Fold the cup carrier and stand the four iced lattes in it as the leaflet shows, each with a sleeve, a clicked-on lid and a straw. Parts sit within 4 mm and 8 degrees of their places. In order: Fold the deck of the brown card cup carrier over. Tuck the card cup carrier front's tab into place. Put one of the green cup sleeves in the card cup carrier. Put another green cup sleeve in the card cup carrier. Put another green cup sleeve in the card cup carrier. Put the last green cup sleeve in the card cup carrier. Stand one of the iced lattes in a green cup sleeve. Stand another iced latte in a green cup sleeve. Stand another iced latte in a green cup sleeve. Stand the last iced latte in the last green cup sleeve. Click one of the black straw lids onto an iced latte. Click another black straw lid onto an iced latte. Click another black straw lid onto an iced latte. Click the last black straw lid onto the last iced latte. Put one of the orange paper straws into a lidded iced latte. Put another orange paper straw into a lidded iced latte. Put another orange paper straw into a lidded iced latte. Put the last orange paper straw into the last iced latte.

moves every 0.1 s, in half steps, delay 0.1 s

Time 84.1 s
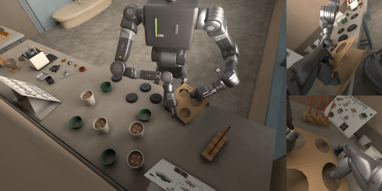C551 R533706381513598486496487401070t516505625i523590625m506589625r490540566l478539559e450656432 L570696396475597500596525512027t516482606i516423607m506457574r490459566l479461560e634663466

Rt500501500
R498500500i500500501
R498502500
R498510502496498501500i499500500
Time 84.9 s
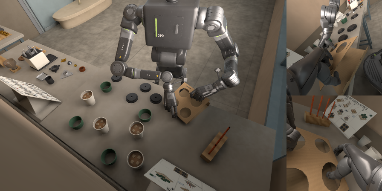C551 R533706382514598485497485401071t514504624i523590626m506589625r490540566l478539559e450656433 L570696397475597500596525512027t516482606i516423607m506457574r490459566l479461560e634663466

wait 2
Ri501498500 L497500503503506503500
L495500507505510505500
Rt501500501 L494502511506516509500
L494502511506518509500i500501501
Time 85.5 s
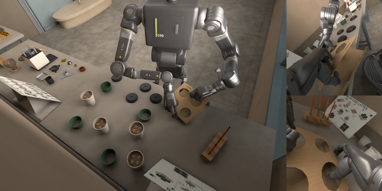C551 R533706382514598485497485401070t515505624i524590626m506589625r490540566l478539559e450656433 L570696397473596503596526510027t516482606i516423607m506457574r490459566l479461560e635663465

Ri501497499 L496504509506514509500
R496516501 L497502505505510505500
R497508503498500500500 L497500503
R498498502498502500500i500498500
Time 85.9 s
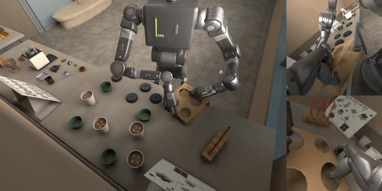C551 R533706382514598485497485401070t515504624i524589625m506589625r490540566l478539559e450656433 L569697400469595509595531502027t516482606i516424608m506457574r490459566l479461560e635663463

R497496505498510498500t501500500
R496496509500520498500t501499500i500498501 Li500499499
R491498516500530498500t500499500i500499501e524518509
R491498516502536500500i500501501
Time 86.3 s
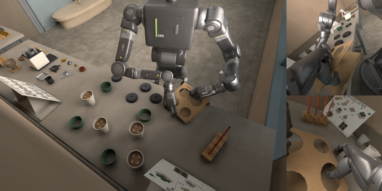C551 R533705383513598485491486401069t516505625i524588625m506589625r490540566l478539559e451658434 L569697400469594510595531501027t516482606i516424608m506457574r490459566l479461560e635663463

R491500516502534500500
R492502512504530499500
R495510507
R498518500500500500500 L498500500
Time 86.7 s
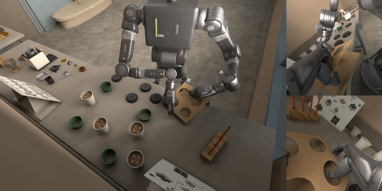C551 R531706386510598484469488406070t516504625i524589626m506589625r490540566l478539559e457662436 L569696400469594510595531501027t516482606i516423607m506457574r490459566l479461560e635663463

R500518498500486502500
R500520498500480502500t501501500 Li500501501
R502518498498476502500
R503518497497476503500t500501500e480488494
